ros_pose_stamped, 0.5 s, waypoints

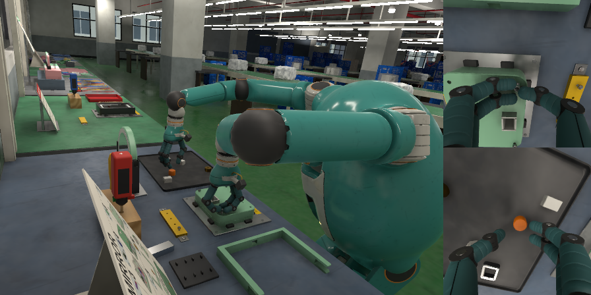R 571 -257 54, 1 -1 -100, 63 78 0, 36, tips 0 -27 146, 12 27 147, -12 26 147. L 393 67 45, 1 0 -100, 88 48 1, 1, tips 0 10 129, 12 -9 130, -12 -7 129. Base. Camera 447 816 483, -5 -95 -31, -100 2 9
right_pose: {position: {x: 0.5714, y: -0.2573, z: 0.0539}, orientation: {x: 0.332, y: 0.943, z: -0.002, w: 0.005}}
right_gripper: {position: 0.0363}
right_thumb: {thumb_x: 0.0000, thumb_y: -0.0270, thumb_z: 0.1456}
right_index: {index_x: 0.0115, index_y: 0.0266, index_z: 0.1469}
right_middle: {middle_x: -0.0115, middle_y: 0.0263, middle_z: 0.1469}
left_pose: {position: {x: 0.3930, y: 0.0673, z: 0.0449}, orientation: {x: 0.510, y: 0.860, z: 0.004, w: 0.005}}
left_gripper: {position: 0.0008}
left_thumb: {thumb_x: 0.0000, thumb_y: 0.0100, thumb_z: 0.1287}
left_index: {index_x: 0.0115, index_y: -0.0092, index_z: 0.1299}
left_middle: {middle_x: -0.0115, middle_y: -0.0067, middle_z: 0.1294}
base: {forward: 0.0000, left: 0.0000, turn_left: 0.000}

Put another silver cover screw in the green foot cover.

right_pose: {position: {x: 0.5715, y: -0.2573, z: 0.0539}, orientation: {x: 0.332, y: 0.943, z: -0.002, w: 0.005}}
right_gripper: {position: 0.0360}
right_thumb: {thumb_x: 0.0000, thumb_y: -0.0268, thumb_z: 0.1458}
right_index: {index_x: 0.0115, index_y: 0.0265, index_z: 0.1470}
right_middle: {middle_x: -0.0115, middle_y: 0.0262, middle_z: 0.1470}
left_pose: {position: {x: 0.3932, y: 0.0683, z: 0.0464}, orientation: {x: 0.510, y: 0.860, z: 0.004, w: 0.005}}
left_gripper: {position: 0.0000}
left_thumb: {thumb_x: 0.0000, thumb_y: 0.0088, thumb_z: 0.1274}
left_index: {index_x: 0.0115, index_y: -0.0068, index_z: 0.1290}
left_middle: {middle_x: -0.0115, middle_y: -0.0072, middle_z: 0.1294}
